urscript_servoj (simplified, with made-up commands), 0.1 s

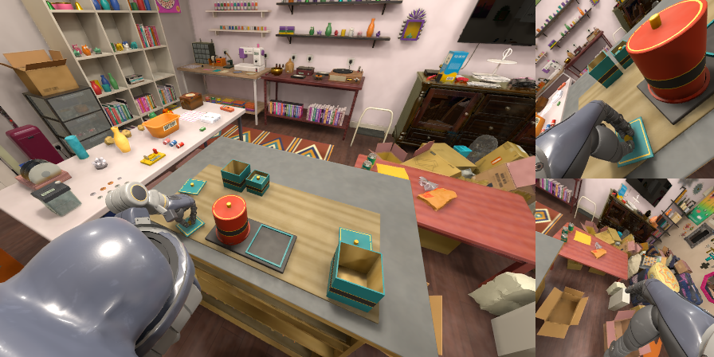R joints 50 97 -39 67 57 -105 17, 560 -403 382, 0 0 -100, 97 -25 0, 96, tips 15 -12 123, 21 106 124, 4 106 125, -13 107 122, -28 104 102. L joints 99 25 -32 103 46 -99 -42, 292 520 34, 0 -1 -100, -99 -11 0, 6, tips 15 -33 125, 24 -52 126, 7 -56 126, -10 -40 66, -21 -39 59. Torso joints 576. Base. Head 36 40. Camera 102 49 587, 62 45 -64, 58 -81 0
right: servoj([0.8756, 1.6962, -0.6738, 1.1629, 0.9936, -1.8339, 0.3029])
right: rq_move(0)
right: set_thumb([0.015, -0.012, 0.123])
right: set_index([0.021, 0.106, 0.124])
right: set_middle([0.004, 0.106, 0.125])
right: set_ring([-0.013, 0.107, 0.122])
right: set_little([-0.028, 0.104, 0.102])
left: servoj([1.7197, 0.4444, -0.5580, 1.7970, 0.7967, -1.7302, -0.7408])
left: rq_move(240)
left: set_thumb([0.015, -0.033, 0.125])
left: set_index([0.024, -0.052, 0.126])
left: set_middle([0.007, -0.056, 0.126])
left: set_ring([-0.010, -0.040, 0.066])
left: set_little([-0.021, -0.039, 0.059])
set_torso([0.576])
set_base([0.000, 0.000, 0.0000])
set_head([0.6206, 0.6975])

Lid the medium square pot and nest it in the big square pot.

left: servoj([1.7151, 0.4515, -0.5564, 1.7993, 0.7997, -1.7349, -0.7318])
left: rq_move(255)
left: set_thumb([0.016, -0.046, 0.120])
left: set_index([0.022, -0.047, 0.123])
left: set_middle([0.006, -0.051, 0.122])
left: set_ring([-0.010, -0.040, 0.063])
left: set_little([-0.020, -0.039, 0.056])
set_base([0.000, 0.000, -0.0002])
set_head([0.6179, 0.6970])
